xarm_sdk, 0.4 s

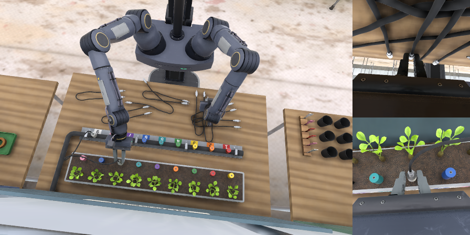R 750 -197 937, 68 0 -74, 0 -100 0, 24. L 337 227 818, -71 0 -71, 1 -100 -1, 10. Base. Camera 891 38 1957, -35 1 -94, -10 99 5
right.set_servo_cartesian([750.5, -196.9, 937.3, 179.8, -42.5, 0.0])
right.set_gripper_position(184)
left.set_servo_cartesian([337.1, 226.9, 818.4, -179.2, 45.0, 1.3])
left.set_gripper_position(81)
base.move(0.0, 0.0, 0.0)

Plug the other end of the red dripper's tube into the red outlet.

right.set_servo_cartesian([750.1, -196.9, 937.1, 179.7, -42.5, 0.0])
left.set_servo_cartesian([335.9, 224.9, 817.1, -179.2, 45.0, 1.4])
left.set_gripper_position(0)
